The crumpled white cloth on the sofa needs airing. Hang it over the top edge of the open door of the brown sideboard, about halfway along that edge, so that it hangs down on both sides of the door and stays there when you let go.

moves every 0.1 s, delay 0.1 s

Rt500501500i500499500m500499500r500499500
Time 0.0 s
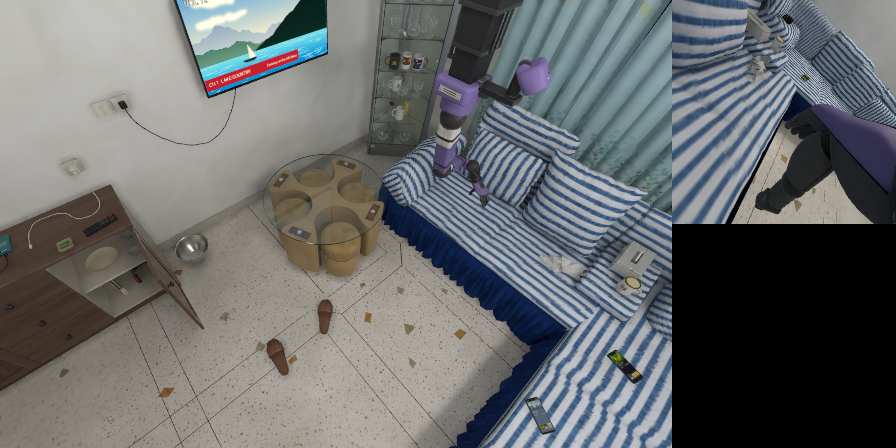C552 R724873591500600500564500423093t515490622i521603619m504605623r487605619l472601598e645800580

R503498497500499500500t500509500i500492502m500491500r500491500l500494503
R508496491500498500500t500512500i500490503m500488500r500488500l500492504
R516491481500496500500t500511500m500488500r500489500l500492504
R525487472500493499500t500511500i500492502m500488500r500490500l501494503
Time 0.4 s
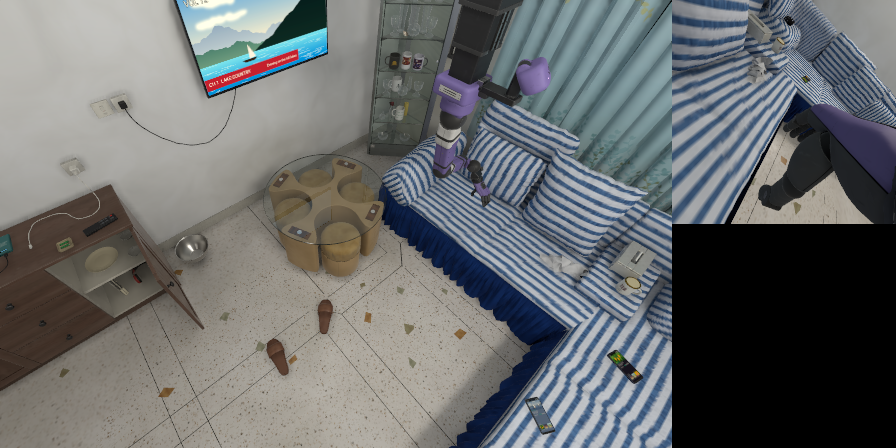C552 R728871588500600500566500425078t515501622i521594622m504594623r488594620l472594602e645801578

R532483464499492499500t500511500i500490501m500490500r500490500l501493503
R534482461499491499500t500508500i500494501m500495500r500496500l501493503
R536480461500491499500t500500499i500494500m500497500r500497500l500496501
R535481460500491499500t500499500r500498500l500497501
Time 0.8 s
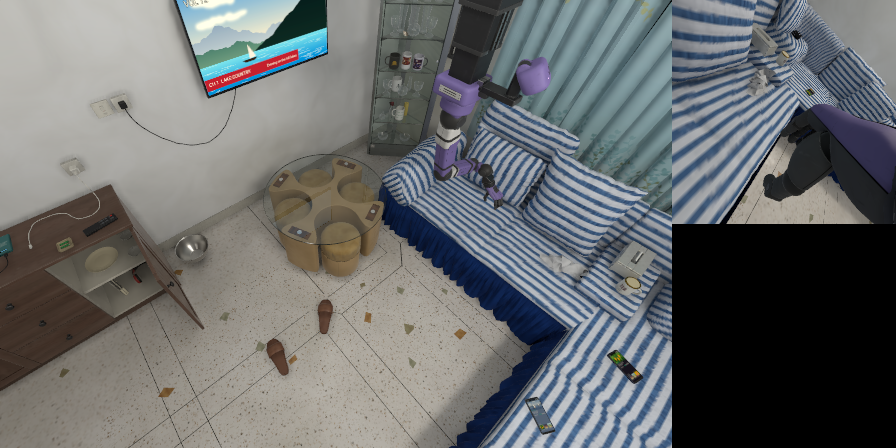C552 R742864572501600500575499434060t515510622i521586623m504585623r488586620l473587605e646801574

R536481461500491499500t500499500
R536481461499491499500t500502500m500499500
R535481460499490499500i500499500m500499500
R535481460500490499500t500502500i500501500
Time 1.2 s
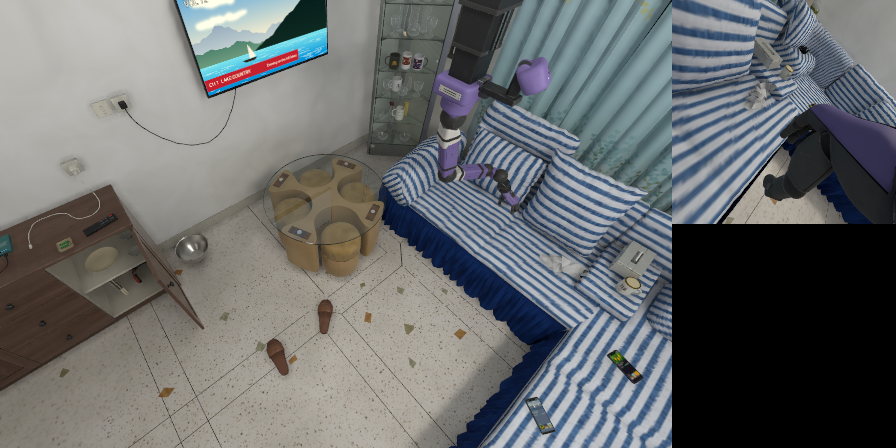C552 R757856556501600499583499445058t515511622i521583623m504584623r488584620l472585606e652800570

R535481460500491499500
R536481461500491499500
R536481461499491498500
R535481460500491498500
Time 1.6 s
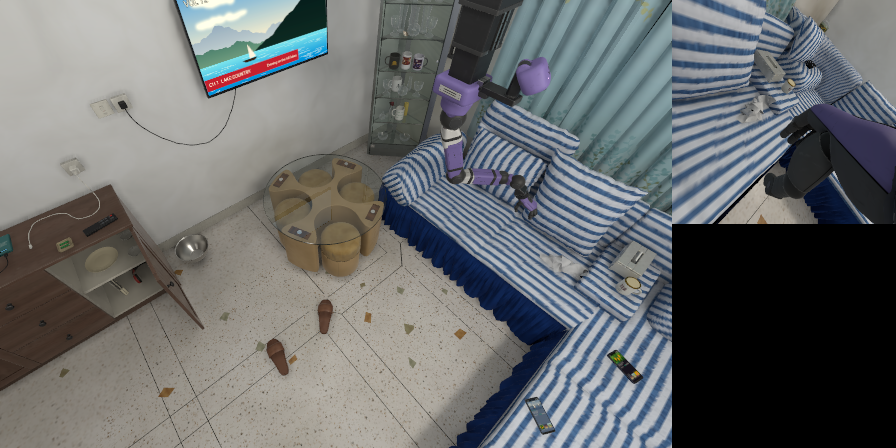C552 R772848539502600499590497457057t515511622i521584623m504584623r488584620l472585606e663797564

R534481462500491499500
R533481462500491499500
R528485470500493499500
R519490478500495499500
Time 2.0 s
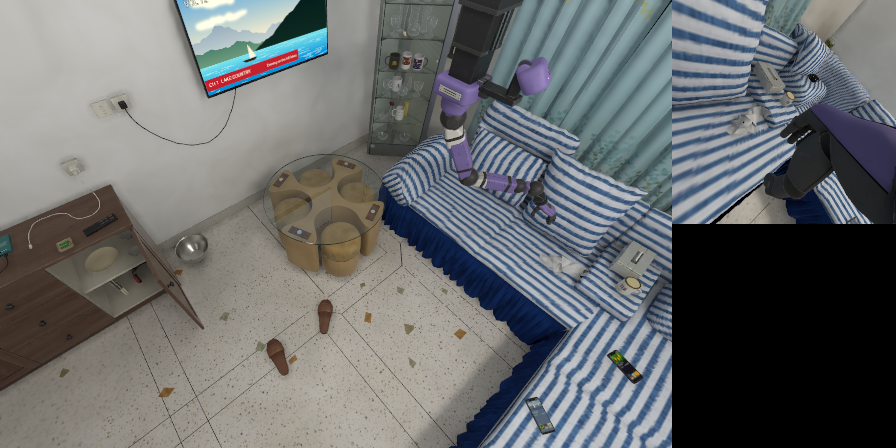C552 R785840524503600499595496468057t515511622i521584623m504584623r488584620l472585606e676790554

R510495490
R503498496
hold
R500500500
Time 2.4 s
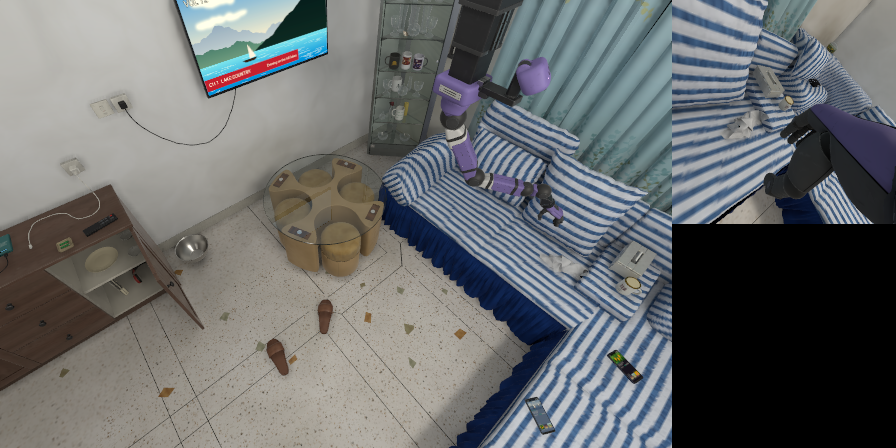C552 R787839521504600499595496470057t515511622i521584623m504584623r488584620l472585606e678788552

hold
B500503499
B500509495
B500519490
B500530485
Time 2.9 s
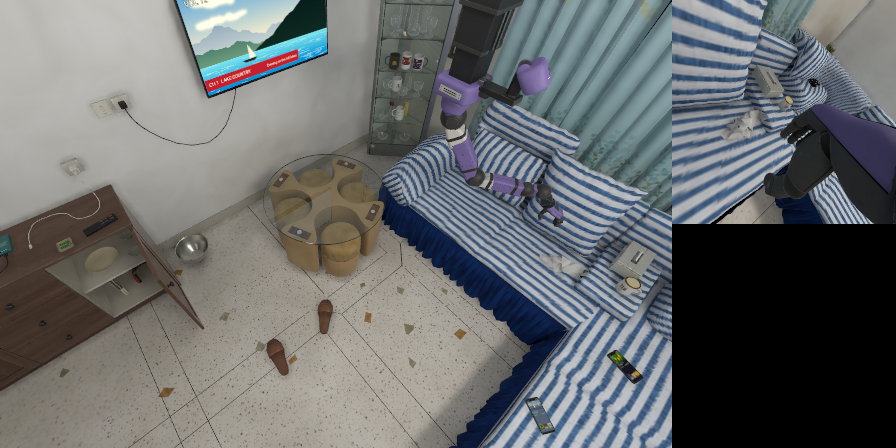C552 R789839521504600499595496469057t515511622i521584623m504584623r488584620l472585606e681788553

B500540481
B499548477
B498554474
B497560470
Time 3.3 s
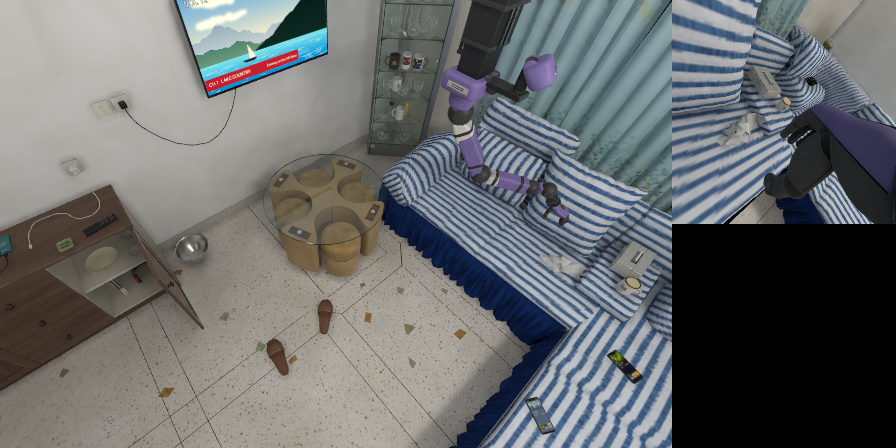C552 R799839523504600499593496464057t515511622i521584623m504584623r488584620l472585606e694788562

B496566468
B494570466
B491571465
B489571465
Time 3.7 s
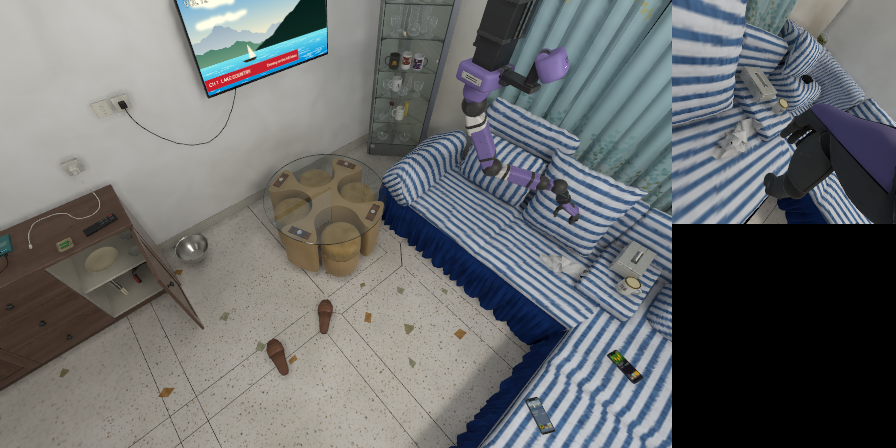C552 R815839527504600498589496455057t515511622i521584623m504584623r488584620l472585606e715788576

B489569465
B488567467
B486562469
B485557471
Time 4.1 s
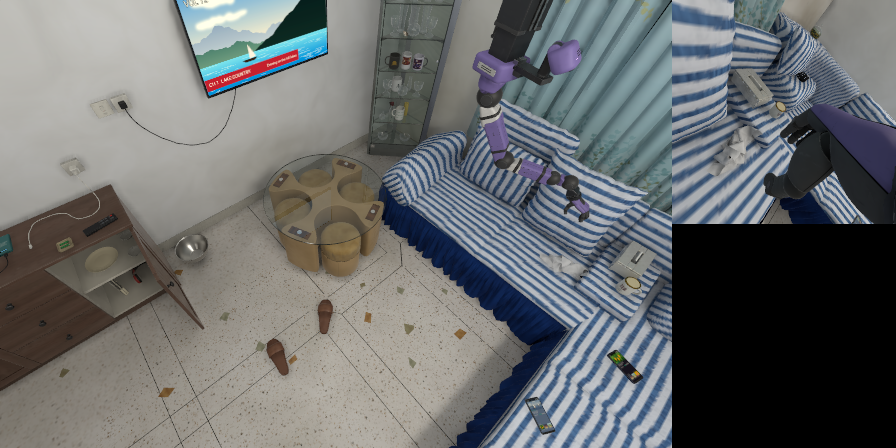C552 R830839531504600498584496446057t515511622i521584623m504584623r488584620l472585606e734788590

B486550474
B488543478
B490534482
B492525487
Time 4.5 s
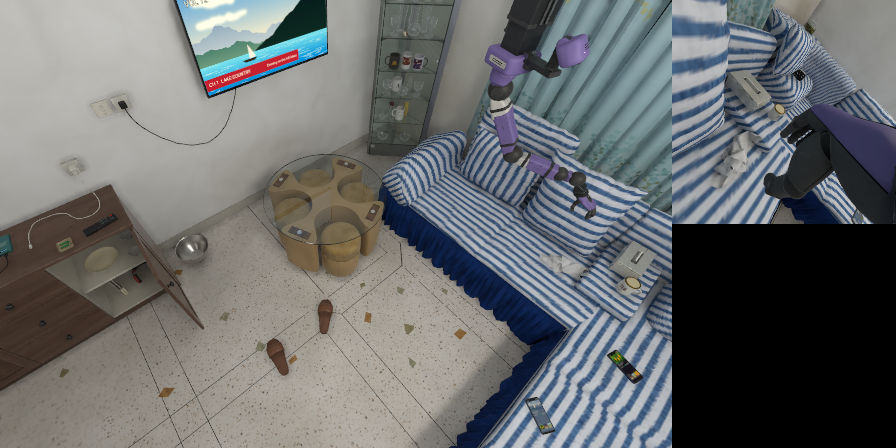C552 R840839534503600498580496440057t515511622i521584623m504584623r488584620l472585606e747788599

B494516492
hold
hold
hold
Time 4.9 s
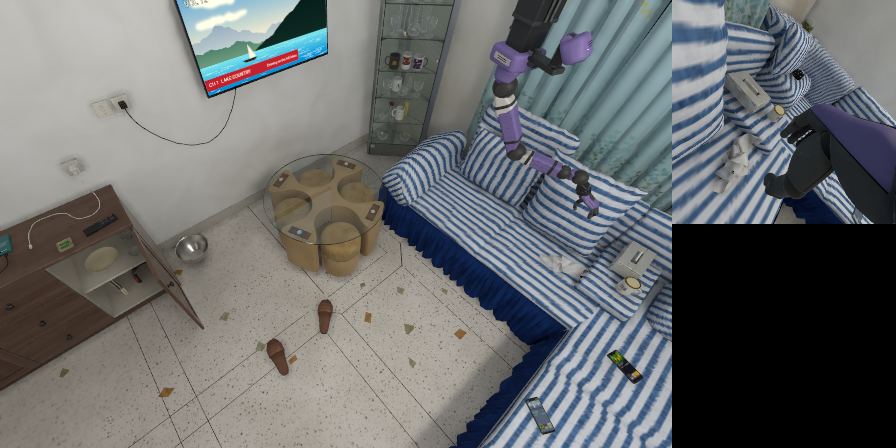C552 R842839535503600498579496439057t515511622i521584623m504584623r488584620l472585606e750788601

hold
hold
hold
hold
R500502500
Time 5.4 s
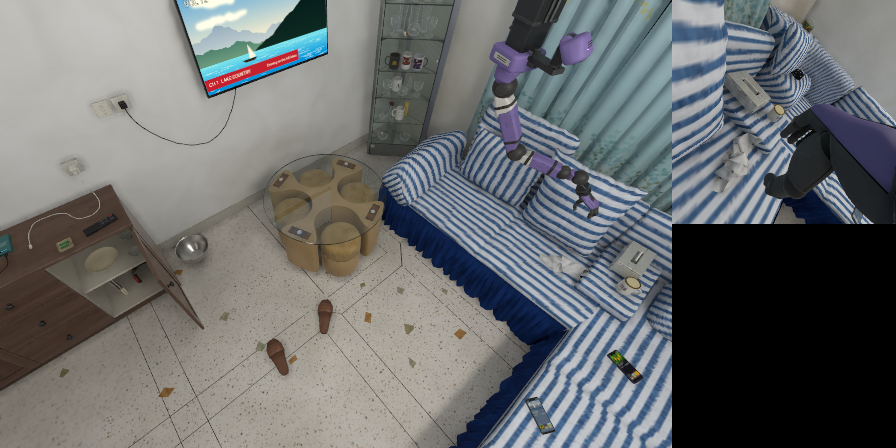C552 R842839535503600498579496439057t515511622i521584623m504584623r488584620l472585606e750788601

R500505500e500505500
R500509500e500510500
R500513500e500514500
R500516500e500517500
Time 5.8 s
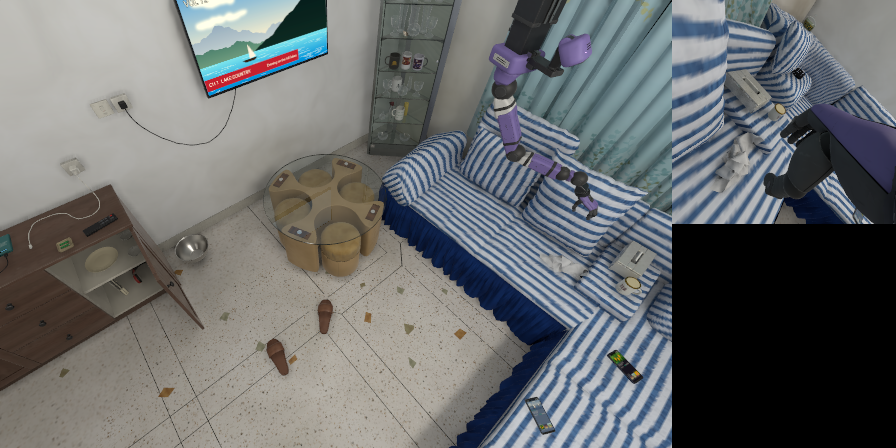C552 R842843535503600498579496439057t515511622i521584623m504584623r488584620l472585606e750792601

R500519500e500520500
R500523500e500522500
R500526500e500522500
R500526500e500522500
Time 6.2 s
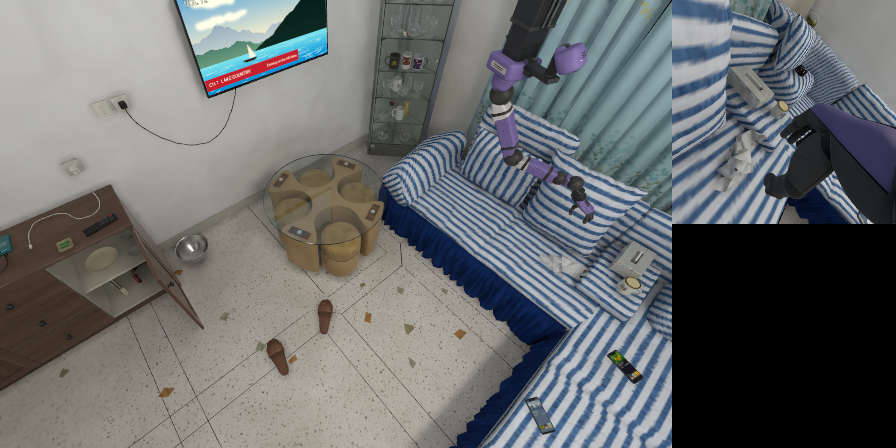C552 R842852535503600498579496439057t515511622i521584623m504584623r488584620l472585606e750800601

R500524500e500522500
R500523500e500522500
R500522500e500522500
R500522500e500522500
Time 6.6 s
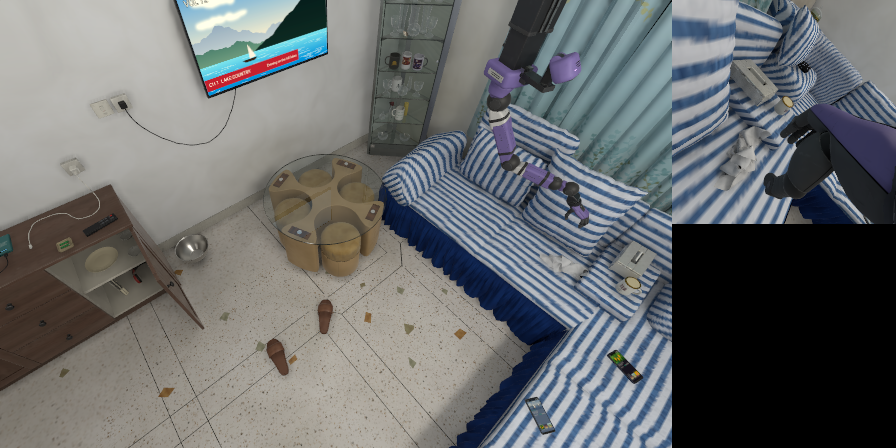C552 R842862535503600498579496439057t515511622i521584623m504584623r488584620l472585606e750810601

R500522500e500522500
R500521500e500522500
R500521500e500522500
R500521500e500522500
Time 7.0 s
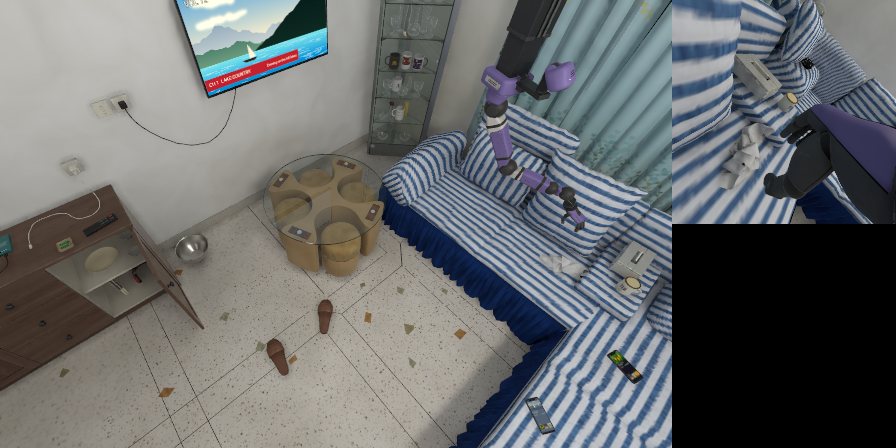C552 R842871535503600498579496439057t515511622i521584623m504584623r488584620l472585606e750819601

R500522500e500522500
R500522500e500522500
R500523500e500522500
R500522500e500522500
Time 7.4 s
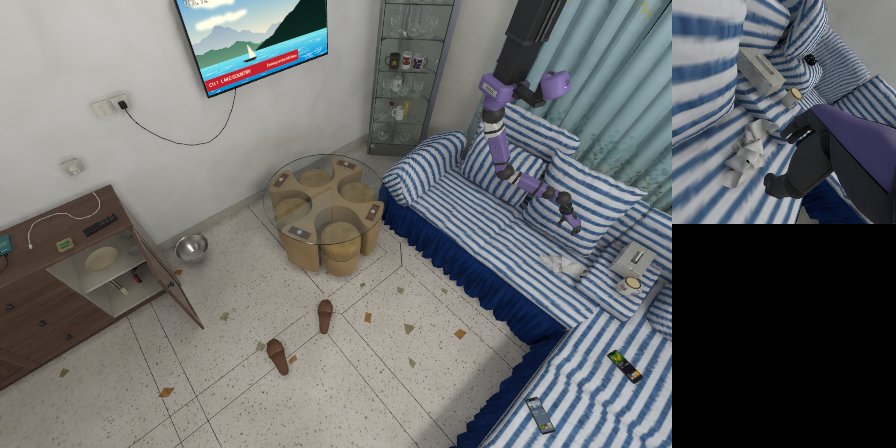C552 R842880535503600498579496439057t515511622i521584623m504584623r488584620l472585606e750828601

R500521500e500522500
R500521500e500522500
R500521500e500522500
R500523500e500522500
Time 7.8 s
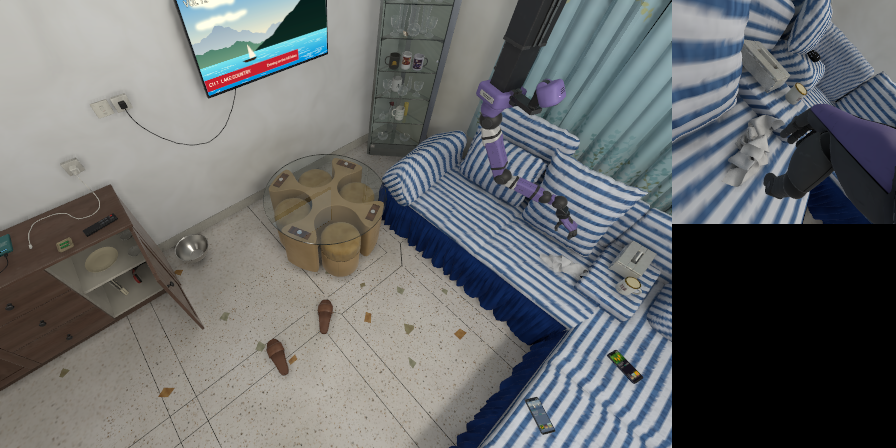C552 R842889535503600498579496439057t515511622i521584623m504584623r488584620l472585606e750837601

R500522500e500522500
R500522500e500522500
R500520500e500522500
R500521500e500522500
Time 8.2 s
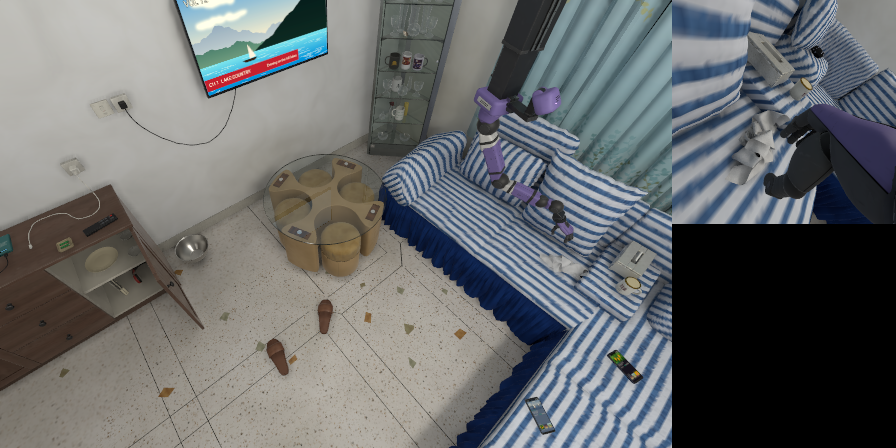C552 R842899535503600498579496439057t515511622i521584623m504584623r488584620l472585606e750846601

R500522500e500522500
R500522500e500522500
R500523500e500522500
R500522500e500522500
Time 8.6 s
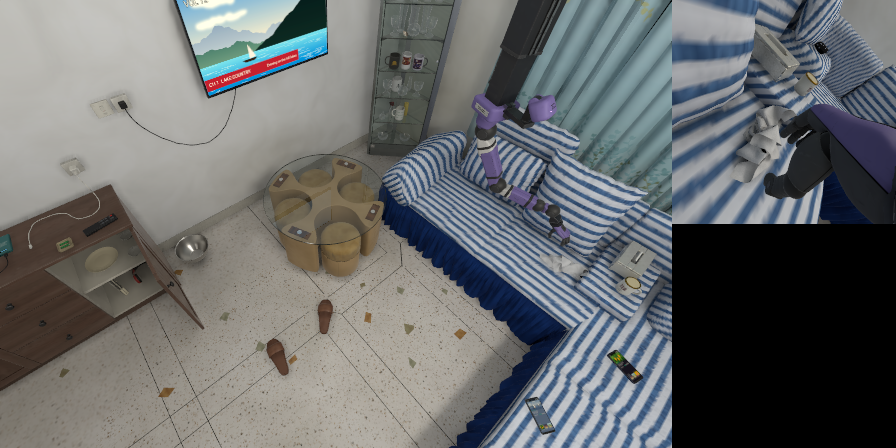C552 R842908535503600498579496439057t515511622i521584623m504584623r488584620l472585606e750855601

R500521500e500522500
R500521500e500522500
R500522500e500522500
R500522500e500522500
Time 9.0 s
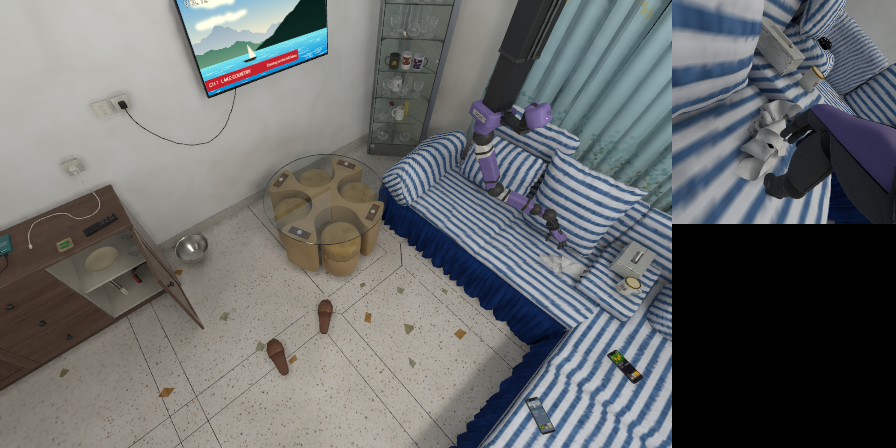C552 R842917535503600498579496439057t515511622i521584623m504584623r488584620l472585606e750865601

R500522500e500522500
R500520500e500522500
R500516500e500522500
R500512500e500518500
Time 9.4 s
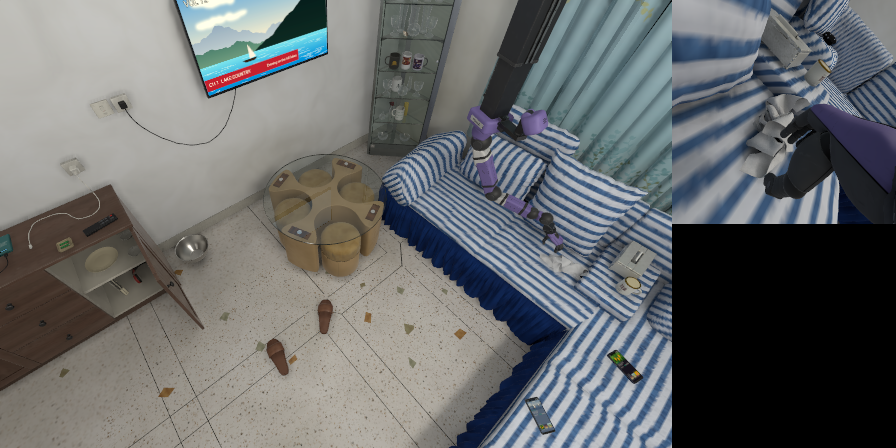C552 R842925535503600498579496439057t515511622i521584623m504584623r488584620l472585606e750874601

R500509500e500511500
R500506500e500505500
hold
hold
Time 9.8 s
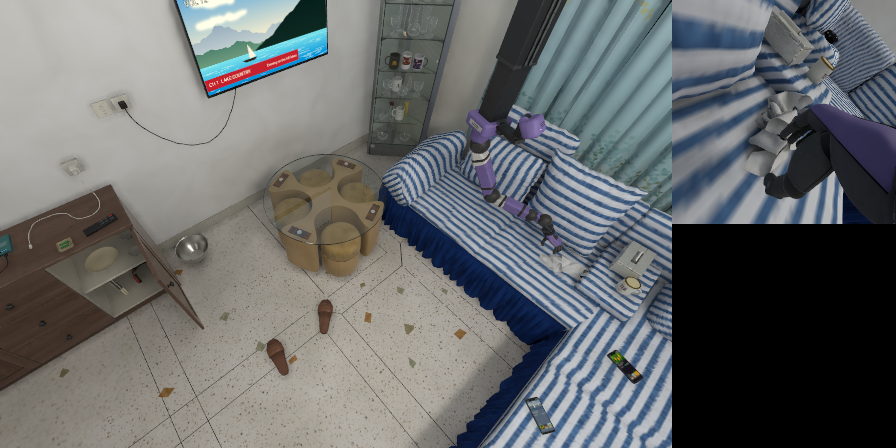C552 R842927535503600498579496439057t515511622i521584623m504584623r488584620l472585606e750877601

hold
R500508499
R500517498
R500527496
R500533495500501500500
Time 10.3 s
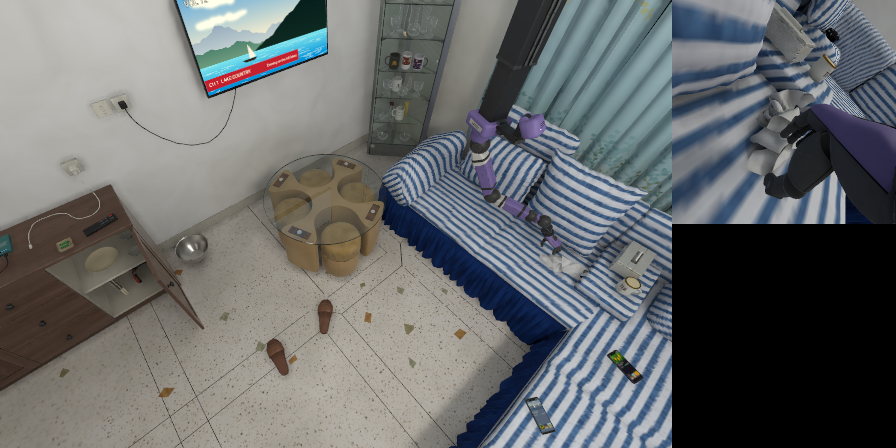C552 R842932535503600498579496439057t515511622i521584623m504584623r488584620l472585606e751876601

R500533496i500499500
R500530499
R500525500
R499521500
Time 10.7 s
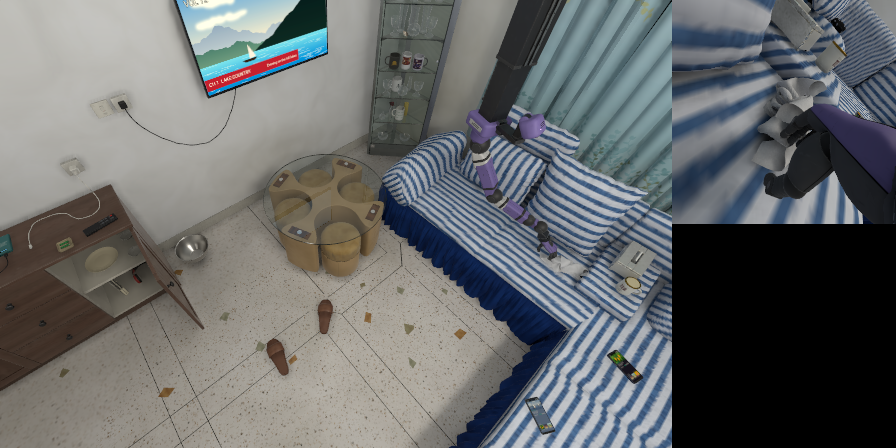C552 R842945534503600498579496438057t515512622i521583623m504584623r488584620l472585606e754874598

R500514500
R500509500
R499508501
hold
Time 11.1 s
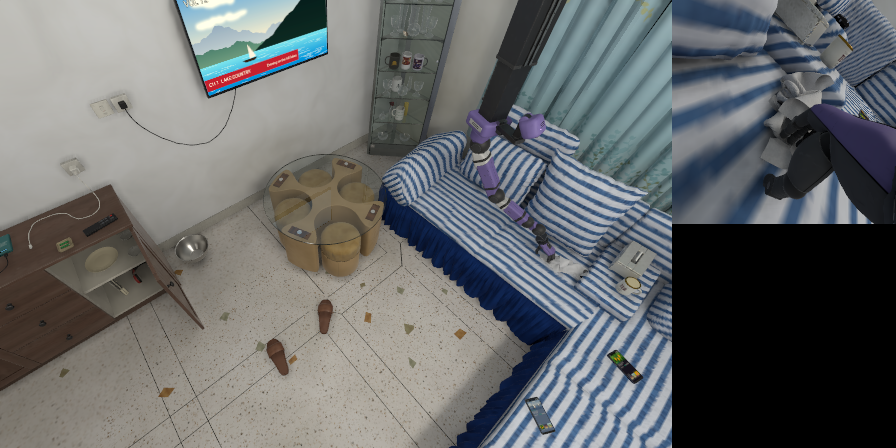C552 R843949533503600498579496438058t515510622i521583623m504583623r488584620l472585606e755872597

Rm500501500
Rt500503500
Rt500506500i500494500m500496500r500496500l500496501
R497504502i500493500m500495500
R497500502m500495500r500496500l500496501
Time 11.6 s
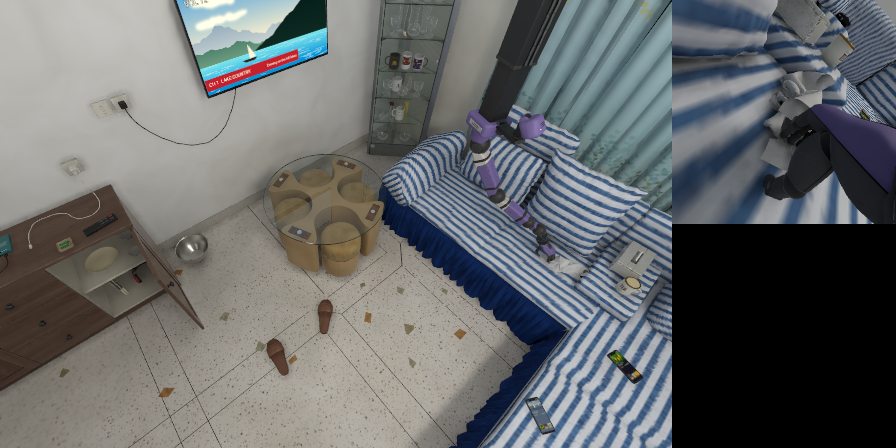C552 R843949533502600498579497438056t515510622i521580623m504582623r488582620l472583606e755872597

R498499502t500506500i500495500m500495500r500495500l500496501
Ri500495500m500495500r500495500l500496501
Rt500502500m500495500r500494500l500495501
Rt500503500i500496500m500495500r500494500l500495501
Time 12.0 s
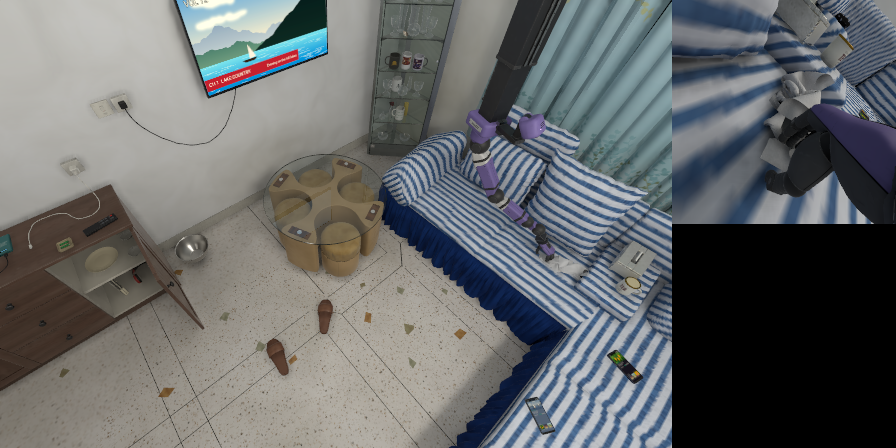C552 R842948534503600498579496438042t515516622i521573623m504575623r488576620l472577607e754873598

Rt500503500i500496500m500495500r500494500l500494500
Rt500504500m500495500r500494500l500495500
Rt500505500i500496500m500495500r500494500l500495500
Rt500506500i500496500m500495500r500494500l500493500
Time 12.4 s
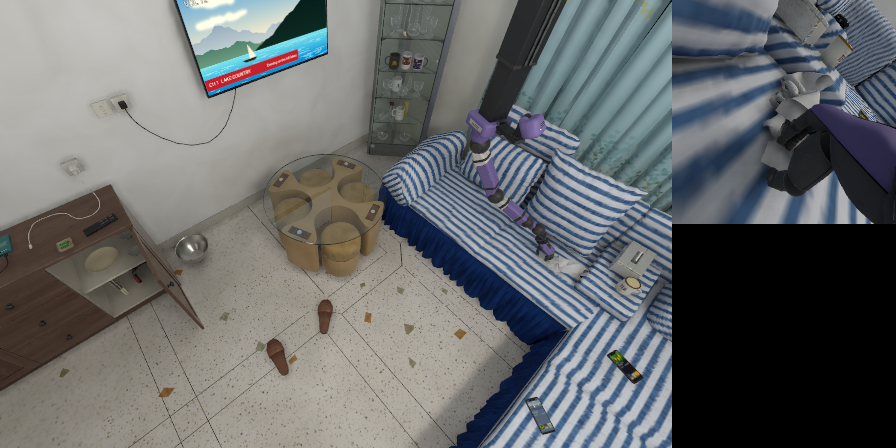C552 R842948534503600498579496438035t515520622i521570623m504569623r488570620l472571608e754873598

Rt500506500i500496500m500495500r500494500
Rt500506500i500496500m500495500r500494500l500494500
Rt499506500i500496500m500495500r500494500l500496500
Rt499506500i500495500m500495500r500494500l500496500
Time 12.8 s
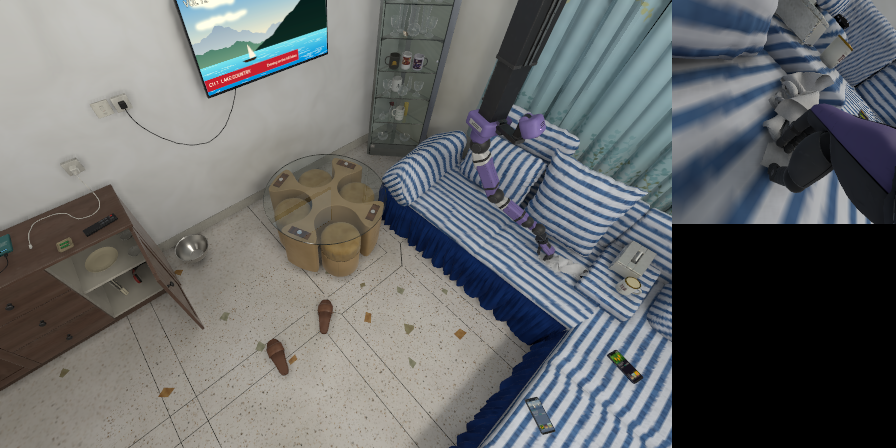C552 R842948534503600498579496438023t516527622i521565623m504563623r488562620l472564608e754873598

Rt500506500i500495500m500495500r500494500l500496500
Rt500506500i500495499m500494500r500494499l500496500
Rt500506500i500495499m500494500r500494499l500496500
Rt500506500i500495499m500494500r500494500l501496499
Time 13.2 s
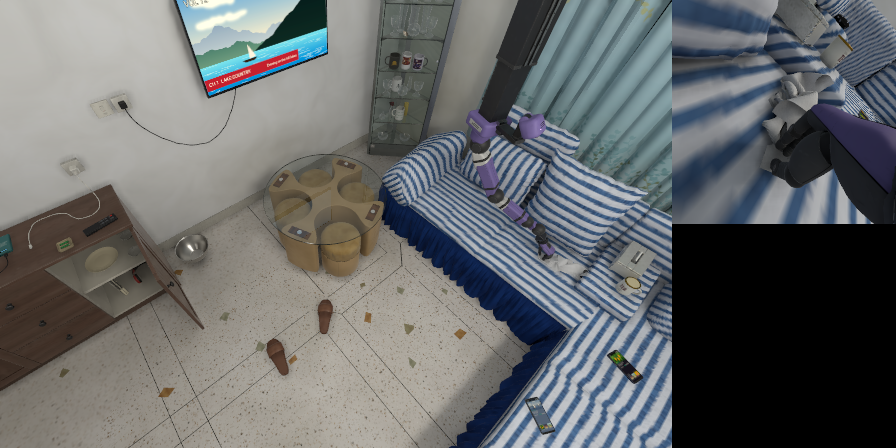C552 R842948534503600498579496438009t515534622i521559622m504557623r488555619l472559608e754873598

Rt500506499m500494499l501495499
Rt500506500i500496499m500494500r500496500
Rt500505500i500496499m500495500l500499500
Rt500505500i500496499
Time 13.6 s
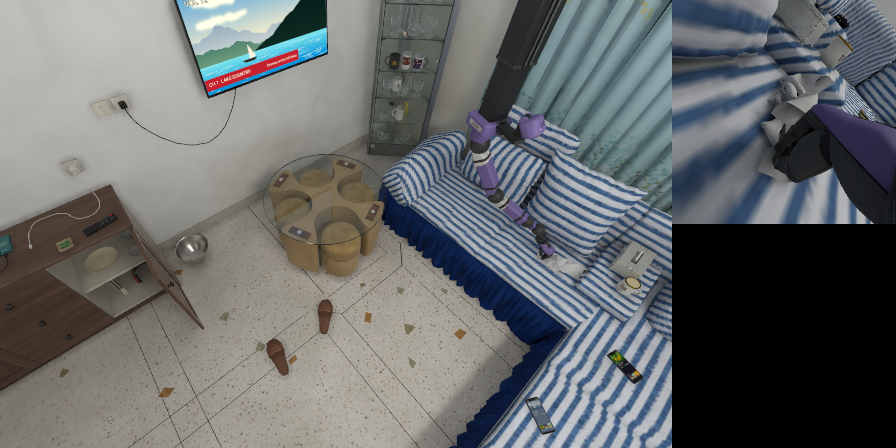C552 R842948534503600498579496438000t515541622i521554621m504550623r487549620l473554607e754873598

Rt500506499i500496498
Rt500507499i500496498m500498499l500499500
Rt501511495i499495498m500495497l500495499
Rt504527485i498486495m501490495
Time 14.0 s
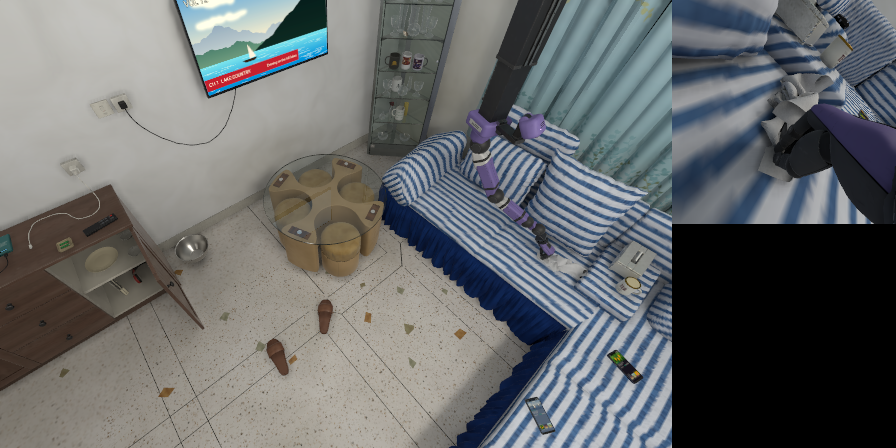C552 R842948534503600498579496438000t515543623i522552620m504549624r488548619l472554607e754873598

Rt507540471i498478490m502486492
R500497500t509541467i499475487m502485491
R500494500t509541468
R500488500m502487492
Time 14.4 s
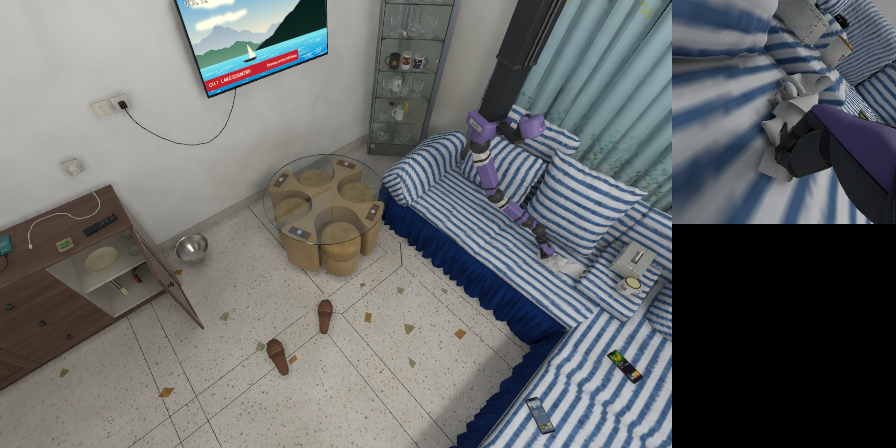C552 R842948534503600498579496438000t514547621i521552620m504546622r488548619l472549606e754874598

R500483500i497475486
R500476500499500499500t509539469
R500470500
R500464500499500499500t501496502i499500500m500505501r500504500l500504501
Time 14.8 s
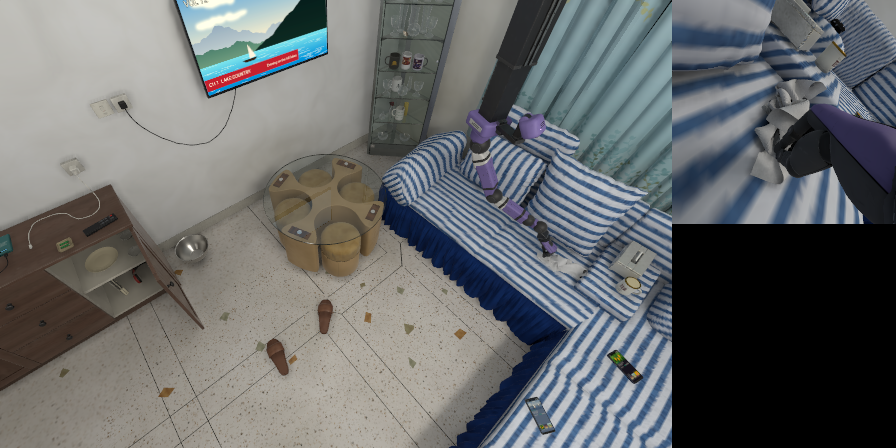C552 R842939533504600497578495438000t514548620i522552620m504546622r488548619l472549606e751876600

R500461500499500499500
R500458500498500498500t500497501r500503500
R500455501498500497500t501513494i499491497m500498499
R500452501497500496500t502518491i499490496m500496497
